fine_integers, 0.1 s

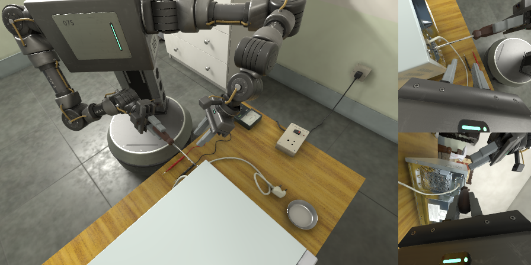R 424 238 254, 72 70 0, -29 30 91, 22. L 454 367 267, 21 -60 -77, -97 -24 -8, 35. Camera 821 406 801, -58 -6 -81, -3 100 -6
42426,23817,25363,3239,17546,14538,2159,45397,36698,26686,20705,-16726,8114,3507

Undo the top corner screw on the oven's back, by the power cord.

42418,23847,25344,7783,17576,17721,1229,45398,36693,26696,20702,-16732,8120,3507
